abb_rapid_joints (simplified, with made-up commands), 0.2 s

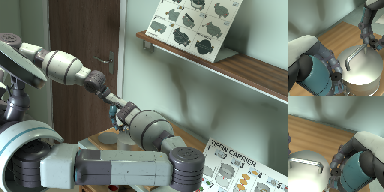R joints 115 41 -96 121 47 -74 103, 685 -10 995, 4 26 -97, 99 -17 -1, 17, tips 23 43 152, 34 79 154, 9 81 154. L joints 128 58 -112 117 74 -40 50, 683 144 994, -10 -23 -97, -93 36 1, 17, tips 23 -40 153, 34 -77 155, 9 -77 154. Torso joints 456. Base. Camera -379 -1217 2075, 58 66 -47, 77 -63 7
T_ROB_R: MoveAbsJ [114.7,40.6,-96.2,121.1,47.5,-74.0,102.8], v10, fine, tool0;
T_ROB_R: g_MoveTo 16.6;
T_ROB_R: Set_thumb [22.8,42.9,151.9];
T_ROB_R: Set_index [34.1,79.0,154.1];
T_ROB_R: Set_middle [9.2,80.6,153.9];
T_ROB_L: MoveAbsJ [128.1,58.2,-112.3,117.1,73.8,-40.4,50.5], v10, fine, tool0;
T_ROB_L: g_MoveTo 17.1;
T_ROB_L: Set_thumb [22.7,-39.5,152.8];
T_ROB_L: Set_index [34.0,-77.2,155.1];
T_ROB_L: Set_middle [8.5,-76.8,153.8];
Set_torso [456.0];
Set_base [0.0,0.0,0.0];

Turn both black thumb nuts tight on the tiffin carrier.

T_ROB_R: MoveAbsJ [113.9,34.1,-95.3,120.4,46.7,-92.8,124.2], v150, fine, tool0;
T_ROB_R: g_MoveTo 1.9;
T_ROB_R: Set_thumb [23.8,59.8,145.9];
T_ROB_R: Set_index [32.1,69.0,151.1];
T_ROB_R: Set_middle [8.2,71.6,150.9];
T_ROB_L: MoveAbsJ [127.3,58.0,-111.4,112.4,91.8,-37.9,23.7], v100, fine, tool0;
T_ROB_L: g_MoveTo 2.4;
T_ROB_L: Set_thumb [21.7,-47.5,150.8];
T_ROB_L: Set_index [33.0,-70.2,153.1];
T_ROB_L: Set_middle [8.5,-72.8,152.8];
Set_base [-0.1,0.0,0.0];
